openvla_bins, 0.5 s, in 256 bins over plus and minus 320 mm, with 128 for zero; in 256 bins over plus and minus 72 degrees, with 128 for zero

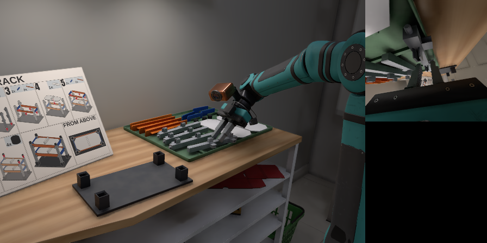R 124 53 1102, -60 78 -17, 58 28 -76, 23. Camera 446, 4 -94 -33

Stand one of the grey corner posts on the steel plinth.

128 129 129 128 128 128 0
